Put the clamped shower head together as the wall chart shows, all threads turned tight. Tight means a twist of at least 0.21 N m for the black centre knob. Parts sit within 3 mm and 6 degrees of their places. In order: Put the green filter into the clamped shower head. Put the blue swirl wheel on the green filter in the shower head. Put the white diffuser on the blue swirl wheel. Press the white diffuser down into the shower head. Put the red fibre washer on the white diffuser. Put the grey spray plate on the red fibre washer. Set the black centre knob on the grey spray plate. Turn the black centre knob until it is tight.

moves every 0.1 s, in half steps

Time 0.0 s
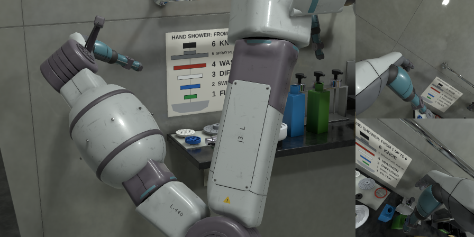C517 R589573660500600500462500593119t521486652i530630654m506630655e691586624 L462561582559531575573520434119t521513652i530370654m506370654e517619463

hold
L501500502
L501500506499500498500
L501502518498500497500e484494493
L502504529494498494500e471488484
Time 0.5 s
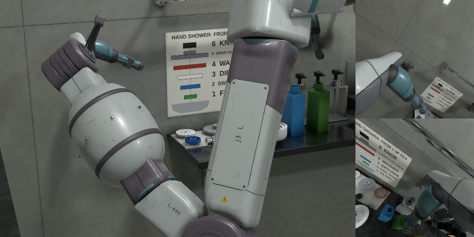C517 R589573660500600500462500593119t521486652i530630654m506630655e691586624 L462561585559531574573518434119t521514652i530370654m506370654e516619463

L506508540491498491500e463482479
L511510549490496490500e455478477
L515514556490496487500e449472474
L521522559490496487500e442466473
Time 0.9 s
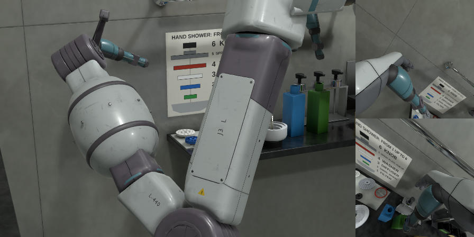C517 R589573660500600500462500593119t521486652i530630654m506630655e691586624 L465563593560531573575509435119t521514652i530370654m506370654e507614459

L528524562490496485500e436462471
L535530563488496486500e432456472
L542534559489498488500e429452471
L550540552490498487500e429448471
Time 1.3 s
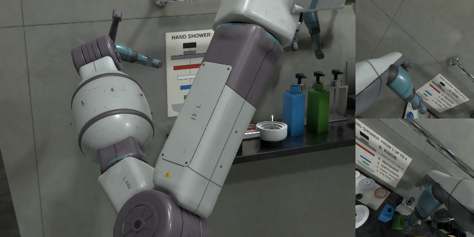C517 R589573660500600500462500593119t521486652i530630654m506630655e691585624 L473570607562531572576496435119t521514652i530370654m506370654e493606453

L555544545492500486500e431446474
L560546538492500486500e433446478
L561546528493502488500e436444480
L561546519493502488500e441446485
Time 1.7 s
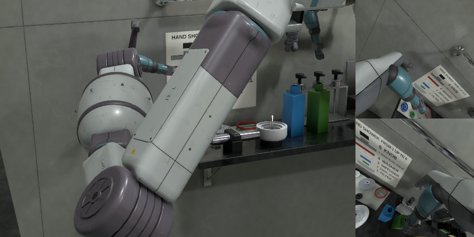C517 R589573660500600500462500593119t521486652i530630654m506630655e690586624 L485579614566529570575486435119t521514652i530370654m506370654e479595449

L559542511494504490500e448450488
L554540502494504490500e454454491
L545534498495506491500e461460492
L537526496496504493500e468466495
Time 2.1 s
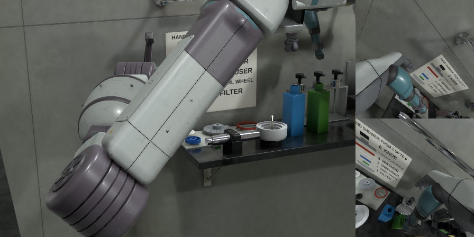C517 R589573660500600500462500593119t521486652i530630654m506630655e690586624 L495586614570527567572478434119t521514652i530370654m506370654e470586447

L526518497497504495500e476474497
L515512498498502497500e486484499
hold
L502502499
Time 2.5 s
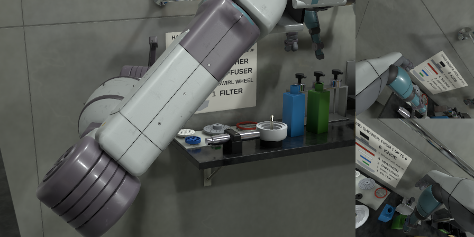C517 R589573660500600500462500593119t521486652i530630654m506630655e691586624 L498588614571526566571476433119t521514652i530370654m506370654e467583447

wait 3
R500502500 L500502500
hold
R500502500e509490488 L500502500e502488499
R500502500e514480481 L500502500e503478498
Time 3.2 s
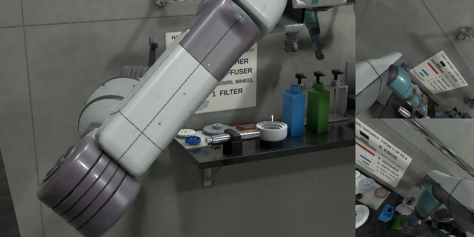C517 R589573660500600500462500592119t521486652i530630654m506630655e691585623 L498589614571526566571476433119t521514652i530370654m506370654e467582447

Re518472474 Le508472498
Re520472470 Le510472497
R500504500e521466468 Le510468497
Re523460467 Le511466499
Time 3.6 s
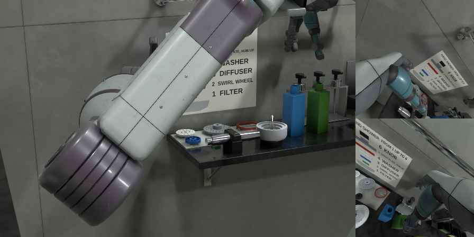C517 R589573660500600500462500593119t521486652i530630654m506630655e694579618 L498588614571526566571476433119t521514652i530370654m506370654e469576446

Re522458465 Le509464500
Re522456465 Le509464500
Re519456464 Le507462501
R501502497e518456467 Le507464501
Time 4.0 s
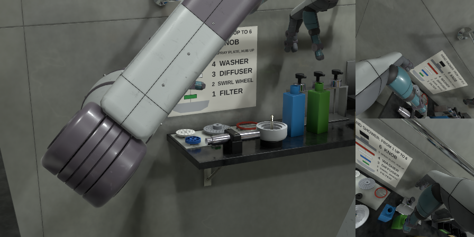C517 R589573660500600500462500593119t521486652i530630654m506630655e698570611 L498588614571526566571476433119t521514652i530370654m506370654e470569446

R501500497e516460471 L500502500e505468502
Re511466475 L500500500e504474503
R500498500e507472480 Le504478503
Re504480486 L498496501
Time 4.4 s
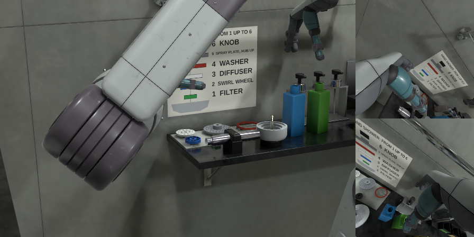C517 R589573660500600500462500592119t521486652i530630654m506630655e701563606 L498588614571526566571476433119t521514652i530370654m506370654e471563446

R498496501
R500500500
hold
hold
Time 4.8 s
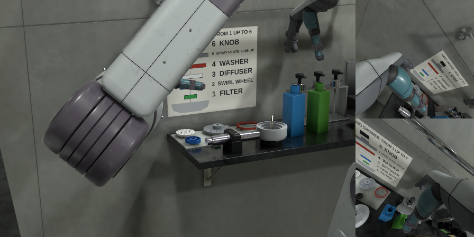C517 R589573660500600500462500592119t521486652i530630654m506630655e701562605 L498589614571526566571476433119t521514652i530370654m506370654e471562446

hold
L500498500
hold
Li499500500m500503500
Li497500500m500524497
Li494500500m501558479
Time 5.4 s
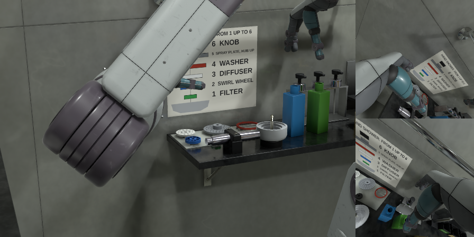C517 R589573660500600500462500592119t521486652i530630654m506630655e701562605 L498588614571526566571476433119t521514652i529370654m506376654e471562446

Li493500499m502569450
Lm502549445
Lm502520460
hold
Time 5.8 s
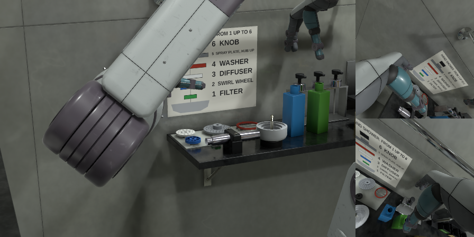C517 R589573660500600500462500592119t521486652i530630654m506630655e701562605 L498588614571526566571476433084t521514652i522374654m508445599e471562446

Lm500501494
Li499501500m500500498
L501500502497500504500t500496501i499504500
L502500503495502507500t500493501i500507500
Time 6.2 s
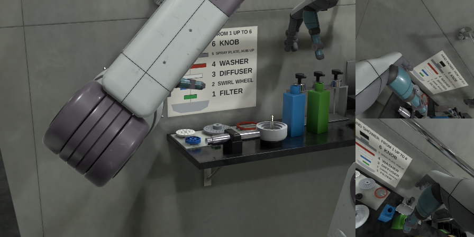C517 R589573660500600500462500592119t521486652i530630654m506630655e701562605 L498588614571527565571476433081t521513652i521379655m508446593e472562446

R502498499 L506502506491504512500t500490501i500507499
L508504507487506518500t500490501i500507499
R504498500 L509504509482506526500t500489500i500507499
L510506510481508531500t500489500i500508500
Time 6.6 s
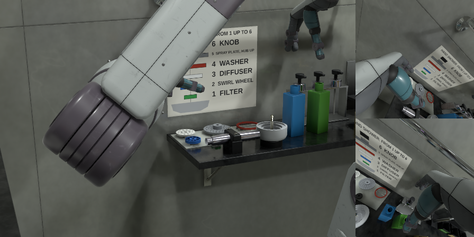C517 R589572660500600500462500592119t521486652i530630654m506630655e701562605 L500590615569541560571479433064t522501654i521388655m508446593e471564450

R505498502 L512506514479508532500t500489500i500510497
R505498502 L514508513477510533500t500491499i501511491
R507496501 L514506513477510533500t501490493i502511485
R506496499 L514506513477510533500t502489487i503509484
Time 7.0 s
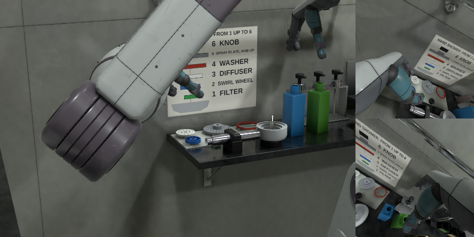C517 R590572660500600500462500592119t521486652i530630654m506630655e702561605 L502592617560564549571486431043t522487652i523403646m508446593e467565458

R508496498 L515508515477508533500t502490483i502509489
R509496500 L515508515477508533500t501493486i501509495
R510496501 L515508515477508533500t500493492i500503499
R510496501 L515510515477510533500i500503500
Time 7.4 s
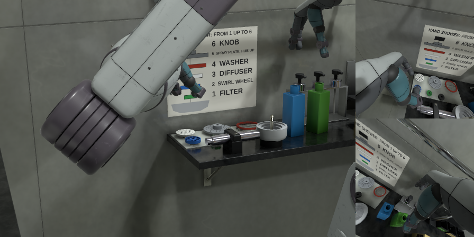C517 R592571659500600500462500592119t521486652i530630654m506630655e704560605 L504595619548580537570491429028t524477635i525412635m508446593e465567471

R511494499 L517510514477510533500t500497499i500502500e491506574
R512494500 L517510514479510532500
R512494500 L517508514481510531500t500498500
R513500499 L517516514480512530500t500497500
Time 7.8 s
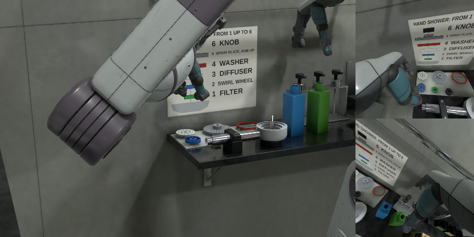C517 R594570659500600500462500592119t521486652i530630654m506630655e706559604 L507598621527594520566497425022t524473634i525415635m508446593e464569485

R513494499 L515512515483516528500t501496499i501504499m500500499
R513492499 L515512515484518525500t500498500i500500499m500500499
R513494499 L516514512488520523500t500499500i500499500m501500500
R513494499 L516514512491522521500t500499500m500500501
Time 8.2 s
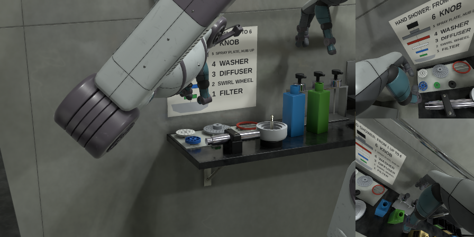C517 R597569659500600500462500592119t521486652i530630654m506630655e709557603 L509601623511599507557500418019t524469633i526416635m509446592e465570497

R513494499 L516514512492526518500
R513492499 L516516512493528516500
R513494499 L514516513495530512500e484484520
R513494499 L513518511497532511500e480480513
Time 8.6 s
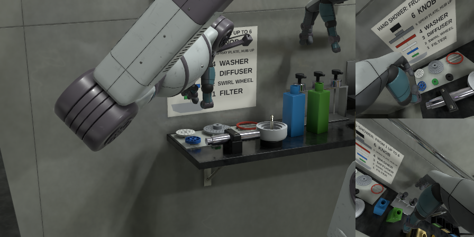C517 R600568659500600500462500592119t521486652i530630654m506630655e712555602 L512604625500600501540501408018t524468633i525415635m508446593e463568502

R513494499 L513516511498534508500
R515492498 L515516510498538505500
R515494498 L515516510499538503500
R513494499 L513516511501540502500
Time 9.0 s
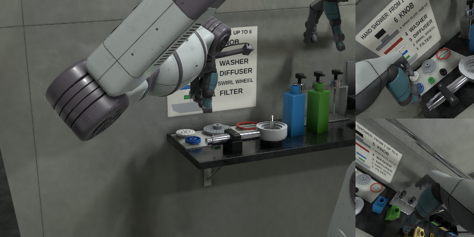C517 R603567659500600500462500592119t521486652i530630654m506630655e715554601 L515607627495600501516501401018t524468633i525415635m508446593e459564504

R513494499 L513518511501540502500
R513494499 L513518511501540502500
R513496499 L512518509501540502500
R512494500 L513516511501540502500
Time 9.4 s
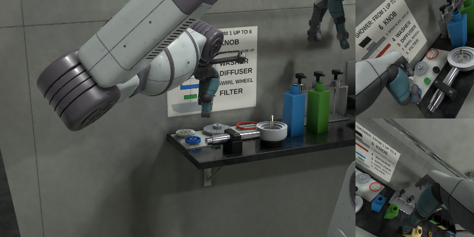C517 R605565659500600500462500592119t521486652i530630654m506630655e717552600 L517611630493600503488502401018t524468633i525415635m508446593e455560505

R512496500 L512518509501540502500
R512494500 L513516511501540502500e479472521
R512496500 L512518509499540503500e481472524
R512494500 L513516511499538503500e483474528
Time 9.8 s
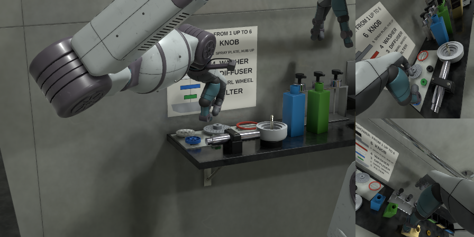C517 R607564658500600500462500592119t521486652i530630654m506630655e720550599 L520614632491599505460501408018t524468633i525415635m508446593e452555509

R512496500 L512516509501536502500
R509496500 L509516509501534502500
R508496498 L508512507501528502500
R508496498 L508510507498522501500
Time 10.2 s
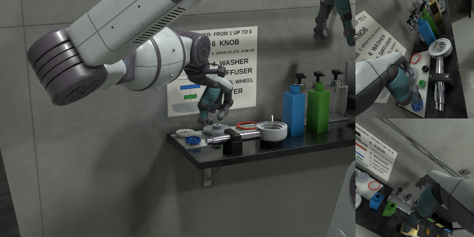C517 R609563658500600500462500592119t521486652i530630654m506630655e722548598 L522617633491599508440501420018t524468633i525415635m508446593e450551514

R509498500 L507506505498516501500
R508496502 L504506503500512500500
R505498502 L501504502500506500500
R504498500
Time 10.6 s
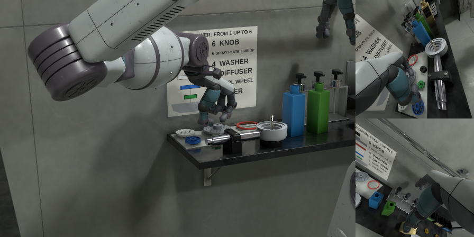C517 R611563658500600500462500592119t521486652i530630654m506630655e723547598 L523619634491599508433500425018t524468633i525415635m508446593e450550517

R503498498
hold
R502500499
R503500501
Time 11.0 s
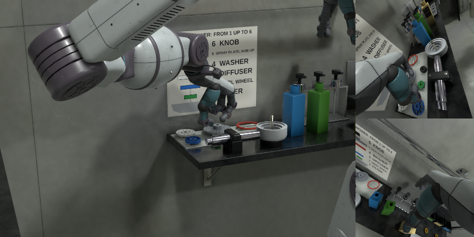C517 R611563658500600500462500592119t521486652i530630654m506630655e724547598 L523619634491599508433500425018t524468633i525415635m508446593e450550517

hold
hold
hold
L501512497500502500500
L503526496
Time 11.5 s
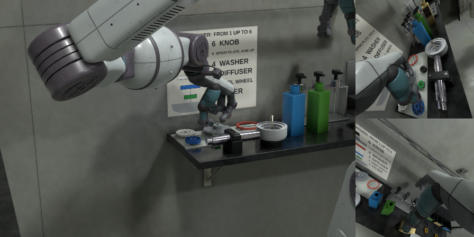C517 R612563658500600500462500592119t521486652i530630654m506630655e724546597 L523619634491599508433500425018t524468633i525415635m508446593e450550517

L503538496
L502540499
L502536499
L502526499
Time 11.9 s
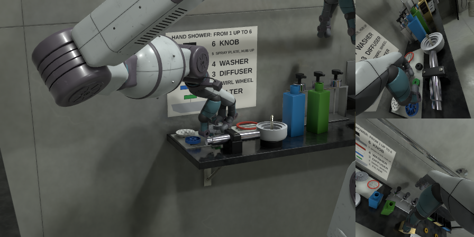C517 R612563658500600500462500592119t521486652i530630654m506630655e724546597 L524626634491599508433500426018t524468633i525415635m508446593e452553516

L500514500
hold
hold
Lt500498500i500502500
Lt500495500i501505500
